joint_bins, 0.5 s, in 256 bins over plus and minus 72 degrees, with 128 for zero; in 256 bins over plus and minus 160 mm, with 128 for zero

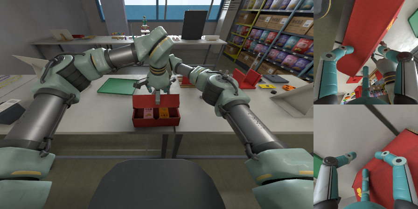R joints 91 5 -91 43 -110 94 3, 667 -15 68, 8 22 -97, -99 -10 -10, 52, tips 0 -34 147, 30 17 147, -30 16 147. L joints 100 12 -78 97 -142 126 98, 517 -5 203, 31 0 -95, 49 86 15, 67, tips 0 42 147, 36 -21 147, -36 -21 147. Torso joints 248. Base. Head 0 42. Camera 110 0 510, 73 0 -68, 0 -100 0

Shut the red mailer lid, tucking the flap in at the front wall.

128 128 128 128 128 128 128 94 128 128 128 128 128 128 129 129 128 124 130 119 141 121 119 148 121 128 128 128 128 128 128 128 128 128 129 128 128 128 128 128
